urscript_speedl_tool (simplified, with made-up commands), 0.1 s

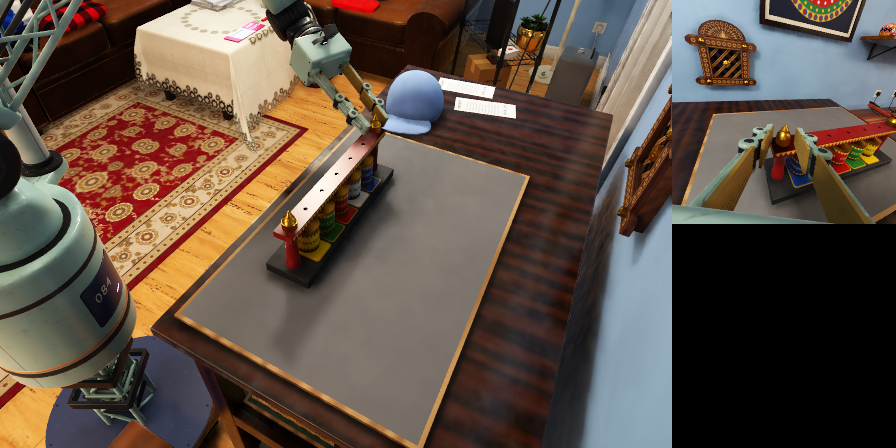R 81 543 874, 57 39 -72, -78 0 -62, 43. Camera 707, 0 71 70, 100 0 0

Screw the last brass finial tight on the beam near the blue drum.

speedl(in_tool([0.011, 0.003, -0.003, 0.09, -0.68, -0.08]), a=5)
rq_move(193)
